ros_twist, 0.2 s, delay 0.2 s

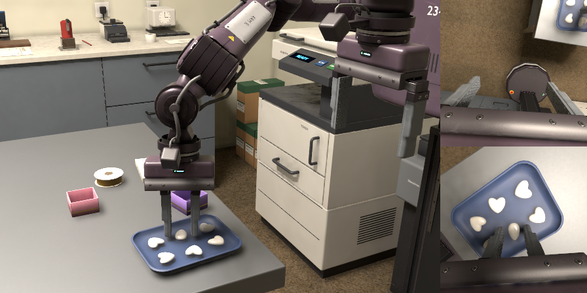R 650 3 22, 6 12 -99, 89 -46 0, 33. L 466 214 228, 0 0 -100, 0 -100 0, 110. Camera 927 638 444, -45 -81 -37, -88 48 0

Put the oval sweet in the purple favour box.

right_twist: {linear: {x: 0.000, y: -0.001, z: -0.003}, angular: {x: 0.00, y: 0.00, z: 0.00}}
right_gripper: {position: 0.033}
left_twist: {linear: {x: 0.000, y: 0.000, z: 0.000}, angular: {x: 0.00, y: 0.00, z: 0.00}}
left_gripper: {position: 0.110}
